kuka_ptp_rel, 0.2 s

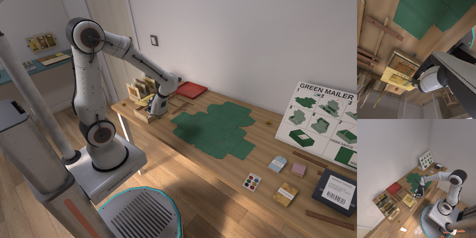R joints 9 8 132 23 71 39, 446 148 122, 3 96 -28, -15 -27 -95, 0, tips 23 59 176, 25 75 178, 9 64 89, -15 61 79, -31 60 72. Torso joints 477. Base. Camera -144 -701 749, 55 58 -60, 66 -74 -10

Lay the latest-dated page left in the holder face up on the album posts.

PTP_REL {A1 -0.25, A2 0.51, A3 0.27, A4 0.70, A5 -0.83, A6 -0.20}
